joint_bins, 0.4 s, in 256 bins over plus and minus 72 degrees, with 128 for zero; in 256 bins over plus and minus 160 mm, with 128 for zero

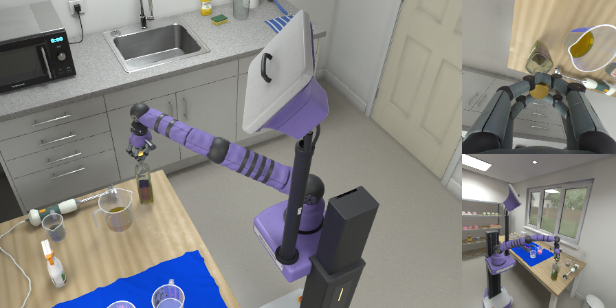R joints -59 64 -55 32 46 86 -76, 564 493 1085, 17 6 -98, -34 94 0, 0, tips 21 0 144, 18 8 146, -18 12 145, -18 -12 145. Torso joints 581. Camera -876 835 2458, 64 -34 -69, -46 -89 2

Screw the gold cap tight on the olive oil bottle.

128 128 128 128 128 128 128 79 127 102 132 128 157 135 128 152 134 128 104 134 128
